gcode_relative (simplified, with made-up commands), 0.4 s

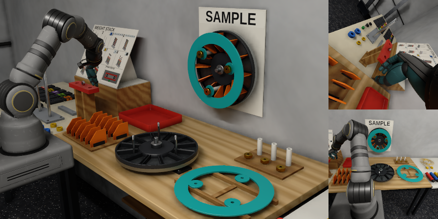R 509 304 1000, 21 -4 -98, 18 98 0, 16, tips 13 25 104, 18 53 105, 3 54 105. Base. Camera -351 -1185 1430, 61 73 -31, 76 -65 -4

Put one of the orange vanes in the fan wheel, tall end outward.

G91 G1 X-0.6 Y3.8 Z-65.9 A0.1 B-0.9 C6.2 S16.2
